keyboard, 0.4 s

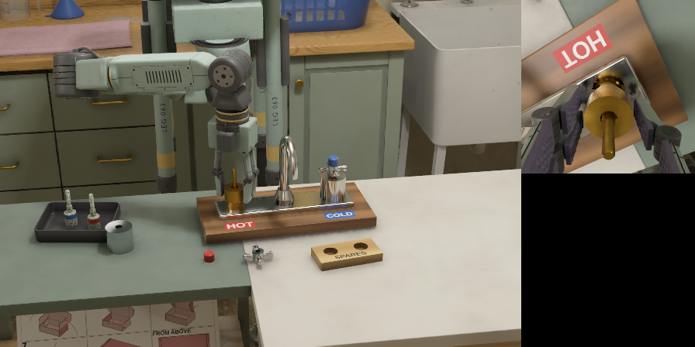R -63 759 1502, 0 100 0, -95 0 32, 48. Camera 838, -1 44 90, 100 2 0

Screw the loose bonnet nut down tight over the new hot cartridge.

> q24
